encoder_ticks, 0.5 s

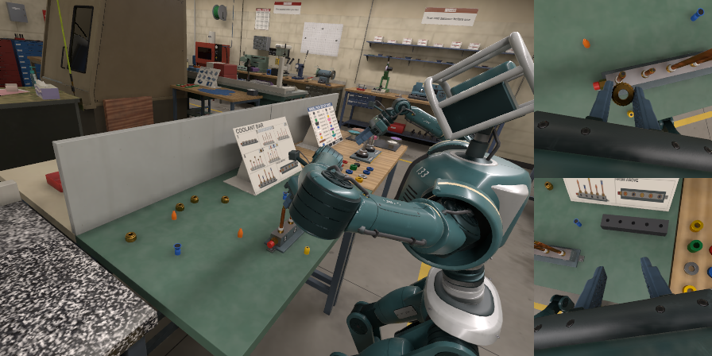R joints 83 100 -57 119 -78 74 2, 400 -404 265, 58 21 -79, 35 -94 1, 50. L joints 118 54 -109 132 -100 64 56, 423 143 171, 46 -21 -86, -43 -90 0, 29. Torso joints 372. Base. Camera 116 833 586, 46 -78 -42, -83 -54 10
2995,3180,1395,3405,1165,2887,2071,50,3395,2661,803,3547,906,2772,2688,29,372,0,0,2048

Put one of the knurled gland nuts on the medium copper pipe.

2995,3180,1395,3405,1164,2888,2071,50,3376,2630,806,3501,905,2761,2675,0,372,0,0,2048
